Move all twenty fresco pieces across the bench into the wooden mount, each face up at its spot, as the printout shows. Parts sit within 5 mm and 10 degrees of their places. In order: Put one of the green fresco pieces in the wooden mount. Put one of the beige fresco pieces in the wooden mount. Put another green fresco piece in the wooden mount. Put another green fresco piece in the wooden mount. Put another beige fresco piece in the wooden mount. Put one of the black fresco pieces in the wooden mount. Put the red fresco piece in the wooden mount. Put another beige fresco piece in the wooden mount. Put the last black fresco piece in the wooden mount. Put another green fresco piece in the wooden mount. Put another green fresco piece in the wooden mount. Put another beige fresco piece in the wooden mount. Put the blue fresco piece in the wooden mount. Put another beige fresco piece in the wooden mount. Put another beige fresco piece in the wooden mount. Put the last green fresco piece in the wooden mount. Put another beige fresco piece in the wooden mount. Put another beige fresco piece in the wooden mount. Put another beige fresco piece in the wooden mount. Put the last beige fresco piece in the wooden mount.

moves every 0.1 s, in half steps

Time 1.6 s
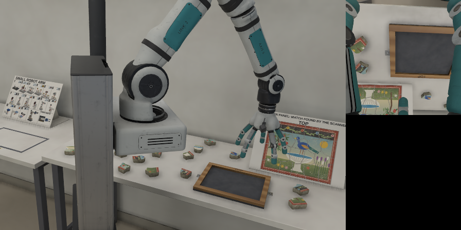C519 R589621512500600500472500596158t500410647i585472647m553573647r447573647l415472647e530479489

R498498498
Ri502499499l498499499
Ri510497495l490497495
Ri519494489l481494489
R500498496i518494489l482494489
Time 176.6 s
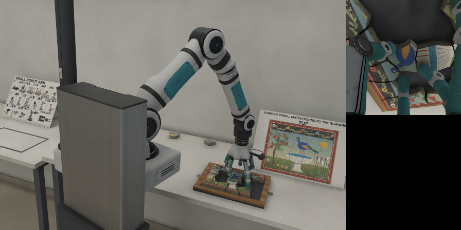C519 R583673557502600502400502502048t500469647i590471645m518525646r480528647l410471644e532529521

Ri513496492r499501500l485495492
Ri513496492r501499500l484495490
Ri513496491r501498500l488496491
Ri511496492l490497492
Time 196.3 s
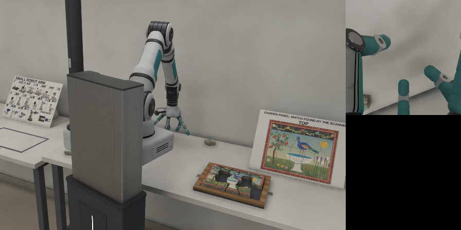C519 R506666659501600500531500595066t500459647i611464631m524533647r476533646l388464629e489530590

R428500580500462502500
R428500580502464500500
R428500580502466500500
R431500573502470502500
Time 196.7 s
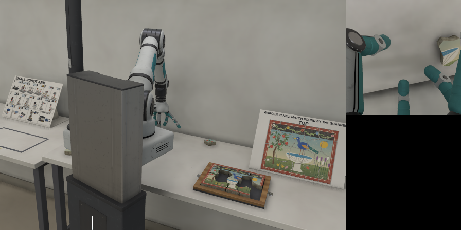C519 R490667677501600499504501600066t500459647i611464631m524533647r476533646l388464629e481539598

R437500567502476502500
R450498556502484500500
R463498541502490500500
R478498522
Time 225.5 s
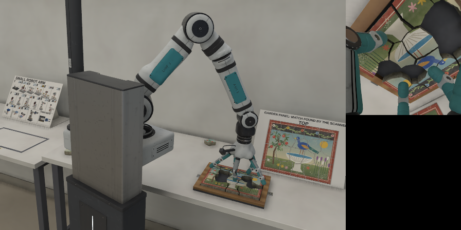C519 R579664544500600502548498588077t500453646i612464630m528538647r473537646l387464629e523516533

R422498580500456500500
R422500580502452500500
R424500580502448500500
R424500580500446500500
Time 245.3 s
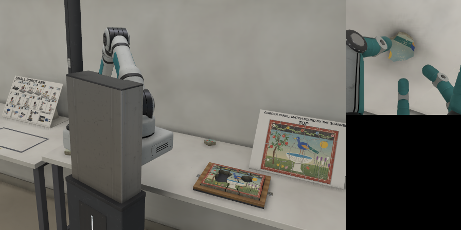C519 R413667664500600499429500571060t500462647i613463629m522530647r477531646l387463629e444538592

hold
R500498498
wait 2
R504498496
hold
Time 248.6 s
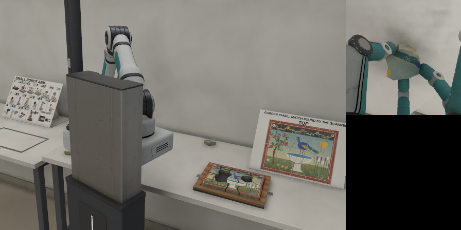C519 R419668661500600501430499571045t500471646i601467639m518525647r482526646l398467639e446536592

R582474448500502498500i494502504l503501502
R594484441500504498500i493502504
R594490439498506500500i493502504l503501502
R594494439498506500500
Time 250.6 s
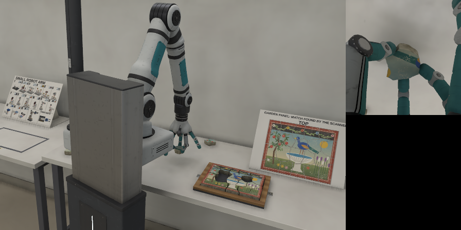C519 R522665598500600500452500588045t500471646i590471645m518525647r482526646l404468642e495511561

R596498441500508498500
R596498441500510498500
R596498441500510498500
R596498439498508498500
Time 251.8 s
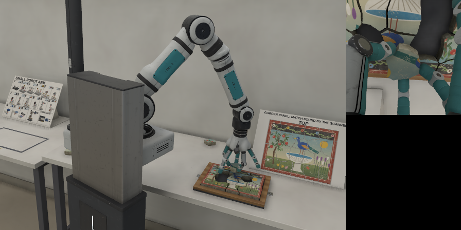C519 R584666560500600501468499595045t500471646i590471645m518525647r482526646l404468642e525520542

R575510452t500508497i499500500m494494497r504493498
R552514466500502500500
R529518480
R511512491
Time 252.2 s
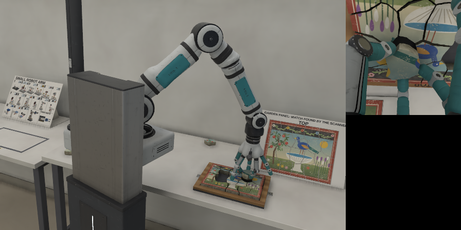C519 R594670553499600501469499595045t500470646i589471645m517525647r481525647l404468642e533526539

hold
hold
Rm496493497r506494497
hold
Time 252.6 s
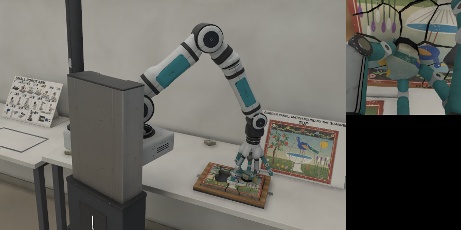C519 R594670553500600501470499595045t500470646i589471645m517525647r481526647l404468642e534526539

hold
hold
R496496500
hold
R498498500
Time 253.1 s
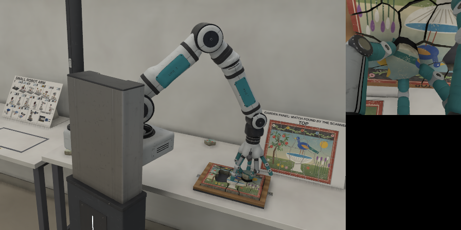C519 R594670554500600501470499595045t500470647i589471645m518525647r482526647l404468642e533526539

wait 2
R498500498
R498504498
R498508498
R498508500
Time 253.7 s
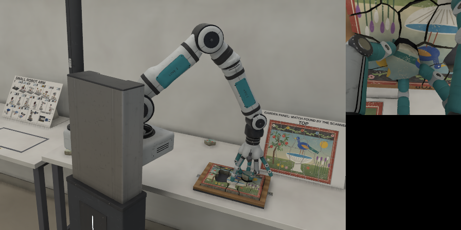C519 R594671553500600501470499595045t500470647i589471645m518525647r482526647l404468642e534527539

R498508498
R498508498
R498506498
hold
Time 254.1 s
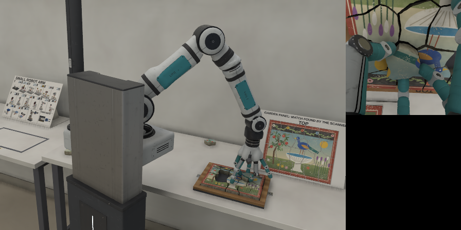C519 R594673553500600501470499595045t500470647i589471645m518525647r482526647l404468642e535528540

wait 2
R498498500t500504499m497497499r503497499
Rt500499500m500499500r500499500
Rm500501500r500501500
Rm500501500r500501500
Rt500500499m501501500r499501500
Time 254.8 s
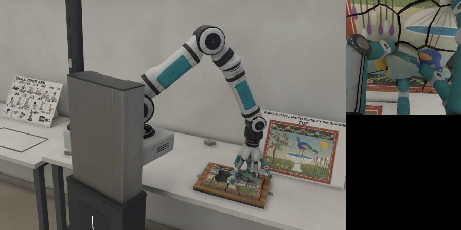C519 R594673554500600501470499595048t500469647i589471645m518526647r481527647l404468642e535528540

Rt500499500m501501500r499501500
Rt500496500i509497495m503503500r498503500l494498496
Rt500496500i513496492r499502499l491497493
Ri517494490r499501500l488496491
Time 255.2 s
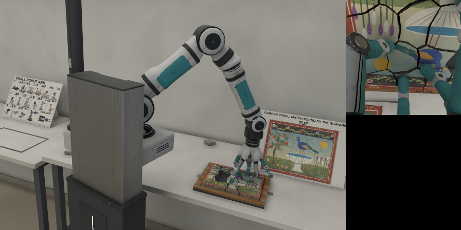C519 R594673554500600501470499595053t500466647i596469641m520528647r480529647l399467639e535528540

Ri514495491l489497491
Ri509497493
Ri505498495l496499496
Ri503499497l497499497
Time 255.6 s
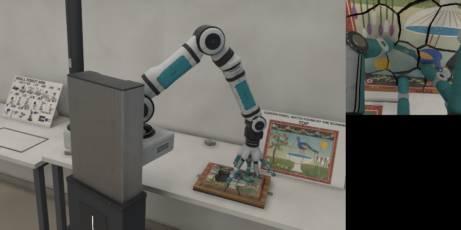C519 R594673554500600501470499595055t500465646i608465633m521529647r479529647l390464632e535528540

Ri502499498l496499496
Rl497499497
R498488500t500497500i503499498m502503499r498502499l496499496
R498468500t500496500i504499496r498503499
R493458517500502500500m502503500r498503500
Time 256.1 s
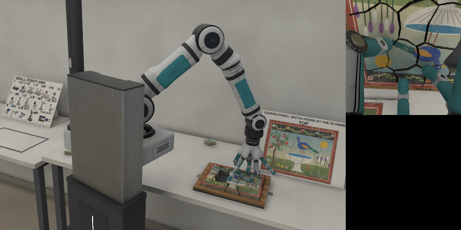C519 R594670554500600501470499595059t500462646i610464632m522530646r478530646l390464632e534526539

R485464545500506500500t500498500i503499497
R478474576500514500500
R475484594500524500500
R472492602500530500500
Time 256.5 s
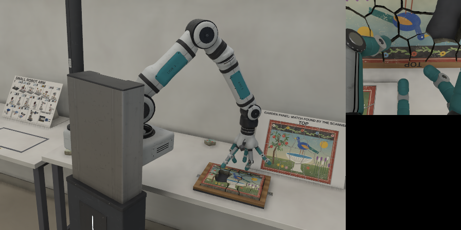C519 R590664568500600500480500598063t500460646i612463629m523532647r477532647l390464632e529523546

R470498605500534500500
R470500605502536500500
R472500604502538500500
R472502604502538500500
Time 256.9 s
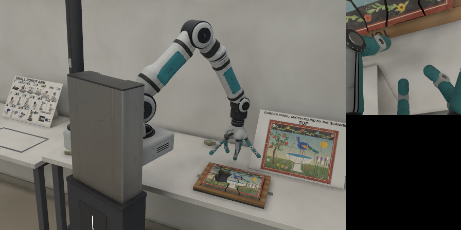C519 R583664591500600500507500600063t500460646i612463629m523532647r477532647l390464632e525525557

R472504604500536500500
R472502602500536500500
R470502603502538500500
R472502602502538500500
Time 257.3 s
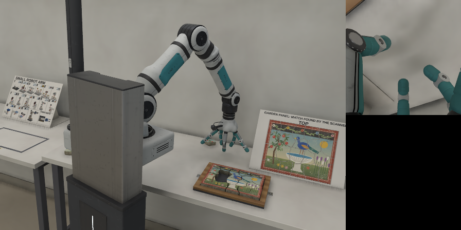C519 R577665615501600499535501594063t500460646i613463629m523532647r477532647l390464632e523529568

R472504604502536502500
R472502604502536502500
R472502602502538500500
R473502598502536500500
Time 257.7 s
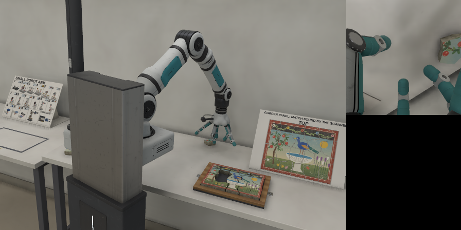C519 R571666638500600499559501580063t500460646i613463629m523532647r477532647l390464632e520537580

R475502590500532500500
R479500572500526500500
R486500551502518500500
R492500531502510500500
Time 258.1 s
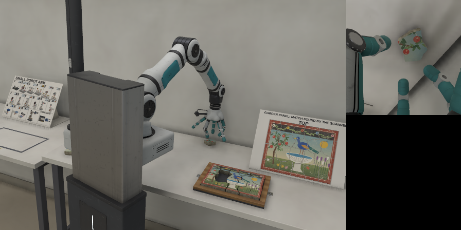C519 R566667654500600499574501567063t500460646i613463629m523532647r477532647l390464632e518544588

hold
hold
hold
hold
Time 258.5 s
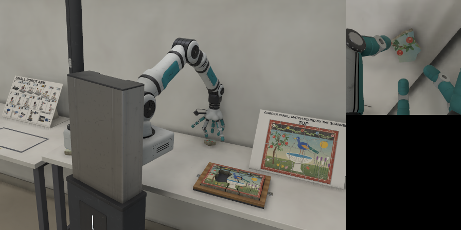C519 R566667656500600499575501566063t500460646i613463629m523532647r477532647l390464632e518545588

hold
hold
R502496496
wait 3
R502514498
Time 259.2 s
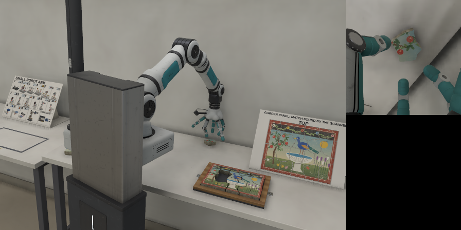C519 R566667656500600499575500566063t500460646i613463629m523532647r477532647l390464632e518545588

R502528500
R502540500
R500544498
R500538496
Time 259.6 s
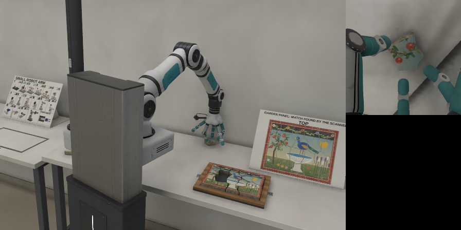C519 R566675656500600499575501566063t500460646i613463629m523532647r477532647l390464632e519550590

R500526498
R500512498
hold
hold
Rt500501500m499498500r501498500l498499498
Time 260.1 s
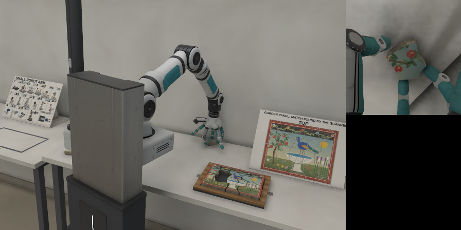C519 R566679656500600499575501566063t500460646i613463629m523532647r477532647l390464632e520552591

Rt500505500m497496500r503496500
Rm497496500r503496500
Rt500505500m497496500r503496500
Rt500505500m497496500r503496500l498499498
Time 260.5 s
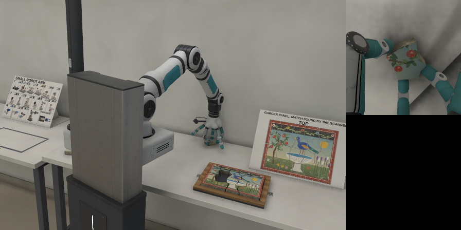C519 R566679656500600499575501566052t500466646i613463629m520528647r480528647l389464631e520552591

Rt500505500m497496500r503496500
Rt500501500m499499500r501499500
Rt500503498i499500501m498497498r502497498l499500499
Rt500506497i495502504m496495497r504495497l502501502
Rt500509497i494502505m495493497r505493497l506502505
R502494498i494502505l507502506
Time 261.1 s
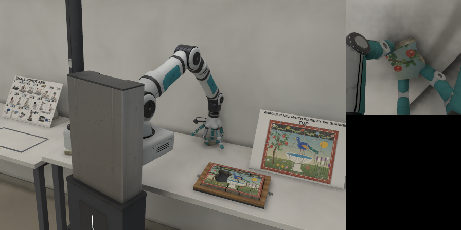C519 R566679656500600499575501566048t500468646i609465632m519526646r481526646l391465633e520552591

R502476498t500508497i494502505l507502505
R502454494i494502505l506502505
R500446480502502500500i494502504l505502504
R501450460500504500500i494502504l506502504
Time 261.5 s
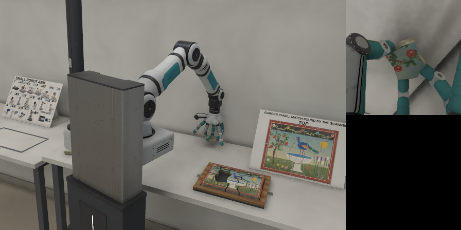C519 R566672655500600500576500565048t500468646i602467638m519526646r481526646l398467639e519547589

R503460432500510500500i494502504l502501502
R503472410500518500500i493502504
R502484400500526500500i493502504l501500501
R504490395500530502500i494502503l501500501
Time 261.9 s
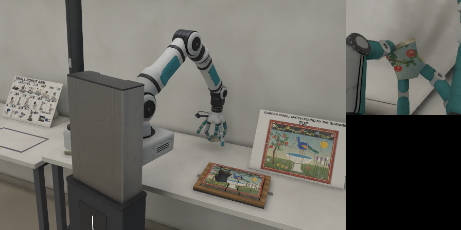C519 R567666637501600500583499555048t500468646i594469643m519526646r481526646l401468641e518534579

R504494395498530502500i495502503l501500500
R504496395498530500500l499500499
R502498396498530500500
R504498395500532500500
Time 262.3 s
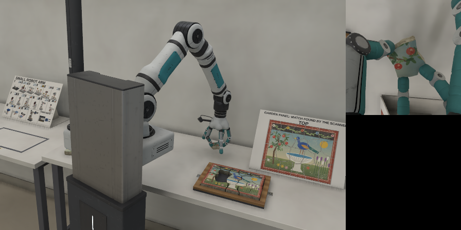C519 R568665615500600500594500535045t500470645i590471645m518525646r482525646l405469643e519526568

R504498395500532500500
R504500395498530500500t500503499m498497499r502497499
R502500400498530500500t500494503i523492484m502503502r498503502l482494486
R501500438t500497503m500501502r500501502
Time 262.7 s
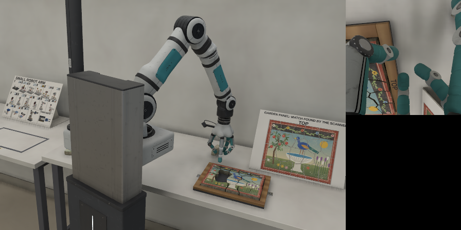C519 R569665592500600500599500512033t500475644i594469643m515520644r486520644l402468641e519521558

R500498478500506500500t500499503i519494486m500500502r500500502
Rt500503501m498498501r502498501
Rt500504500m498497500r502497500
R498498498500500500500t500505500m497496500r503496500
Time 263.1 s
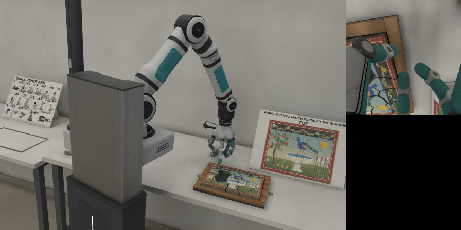C519 R569665590500600500600500509033t500475646i612464630m514520647r486520647l387464629e519520556

Rt500499500m501502500r498502500
Rt500494500m504506500r496506500
Rt500489500m507509500r493509500
Rt500489500m507509500r493509500
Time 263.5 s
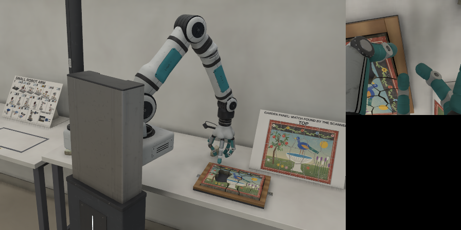C519 R569665590500600500600500509042t500471646i612463629m517523646r483523646l387464629e519520556

Rt500489500m507509500r493509500
Rt500493500
hold
hold
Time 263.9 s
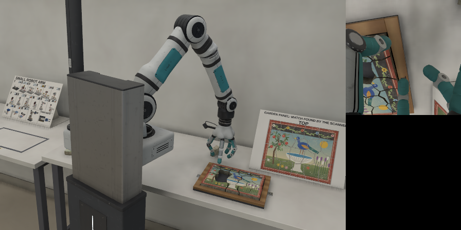C519 R569665590500600500600500509063t500460647i612463629m523532646r477532646l387464629e519520556

hold
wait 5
R493494517t500497500m502503500r498503500
R489486539t500493500m504506500r496506500
R485478561t500492500m505507500r495507500
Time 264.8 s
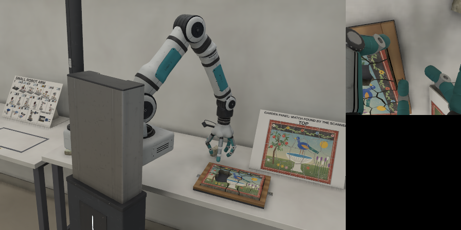C519 R568664594500600500600500509070t500457647i612463629m525535647r475535646l387463629e518520558

R480474578t500494500
R476472586
R477470588
R478472582
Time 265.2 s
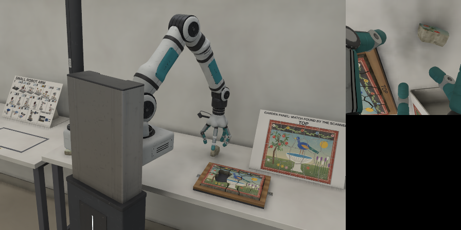C519 R563658612500600500600500509081t500451647i612464629m529540647r471539646l387463629e513520564

R481476570
R486482551
R490486533
R495492516
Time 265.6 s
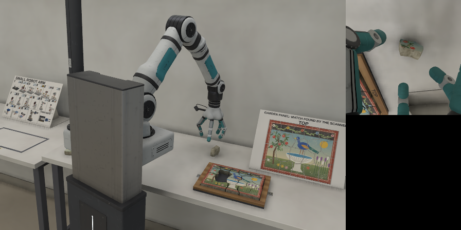C519 R560654624500600500600500509082t500451647i612463629m529540647r471540646l387463629e511522569

hold
hold
hold
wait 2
R502498496
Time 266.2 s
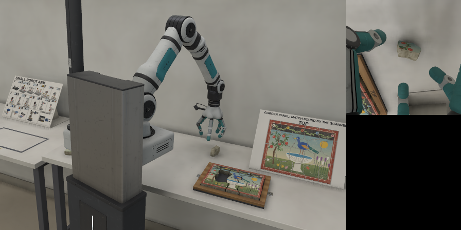C519 R560654625500600500600500509082t500451647i612463629m529540647r471540646l387463629e511522569

hold
hold
hold
R508506495498512496500
R516514493495526492500
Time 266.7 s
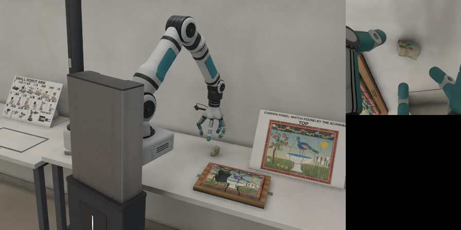C519 R561655625501600499600499505082t500451647i612464629m529540647r471540646l387463629e511522569

R525522488493540488500
R531530486491548487500
R535536485493552484500
R533540485495552482500
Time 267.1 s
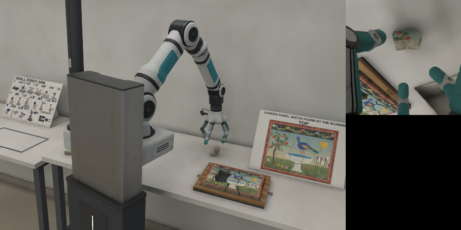C519 R567661622508599492595490472082t500451647i612464629m529540647r471540646l387463629e514527573

R525538488495552480500
R514534493497550480500
R506526498499542484500
R502520498499532488500
